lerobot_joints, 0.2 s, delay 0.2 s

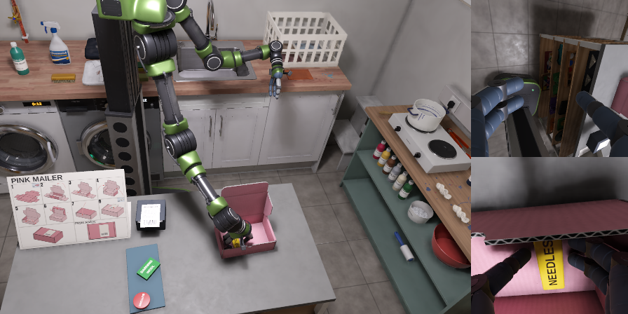R joints 52 19 55 43 -68 101, 434 -555 21, -3 12 -99, -97 -25 0, 42, tips 0 -30 146, 12 29 146, -12 28 146. L joints 17 25 75 68 -103 98, 613 212 250, 2 -44 -90, 14 -89 44, 60, tips 0 40 146, 12 -38 147, -12 -38 147. Torso joints 826. Base. Camera 306 -1389 1354, 6 71 -70, 100 0 9
{"right_j1.pos": 52.4, "right_j2.pos": 19.1, "right_j3.pos": 54.7, "right_j4.pos": 42.5, "right_j5.pos": -68.1, "right_j6.pos": 101.2, "right_grip.pos": 33, "right_thumb_x.pos": 0.0, "right_thumb_y.pos": -30.1, "right_thumb_z.pos": 145.7, "right_index_x.pos": 11.5, "right_index_y.pos": 29.4, "right_index_z.pos": 146.5, "right_middle_x.pos": -11.5, "right_middle_y.pos": 28.4, "right_middle_z.pos": 146.4, "left_j1.pos": 16.6, "left_j2.pos": 25.3, "left_j3.pos": 75.0, "left_j4.pos": 67.9, "left_j5.pos": -102.9, "left_j6.pos": 98.4, "left_grip.pos": 48, "left_thumb_x.pos": 0.0, "left_thumb_y.pos": 39.9, "left_thumb_z.pos": 145.9, "left_index_x.pos": 11.5, "left_index_y.pos": -37.8, "left_index_z.pos": 147.1, "left_middle_x.pos": -11.5, "left_middle_y.pos": -37.6, "left_middle_z.pos": 146.5, "t1.pos": 826.3, "forward.pos": 0.0, "left.pos": 0.0, "turn_left.pos": 0.0}

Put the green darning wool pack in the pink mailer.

{"right_j1.pos": 52.5, "right_j2.pos": 15.6, "right_j3.pos": 70.8, "right_j4.pos": 40.0, "right_j5.pos": -77.7, "right_j6.pos": 109.8, "right_grip.pos": 33, "right_thumb_x.pos": 0.0, "right_thumb_y.pos": -30.7, "right_thumb_z.pos": 145.7, "right_index_x.pos": 11.5, "right_index_y.pos": 29.7, "right_index_z.pos": 146.4, "right_middle_x.pos": -11.5, "right_middle_y.pos": 28.1, "right_middle_z.pos": 146.3, "left_j1.pos": 16.6, "left_j2.pos": 25.3, "left_j3.pos": 75.1, "left_j4.pos": 67.9, "left_j5.pos": -102.9, "left_j6.pos": 98.5, "left_grip.pos": 48, "left_thumb_x.pos": 0.0, "left_thumb_y.pos": 39.7, "left_thumb_z.pos": 145.9, "left_index_x.pos": 11.5, "left_index_y.pos": -37.4, "left_index_z.pos": 147.0, "left_middle_x.pos": -11.5, "left_middle_y.pos": -37.9, "left_middle_z.pos": 146.6, "t1.pos": 826.3, "forward.pos": 0.1, "left.pos": 0.1, "turn_left.pos": 0.0}
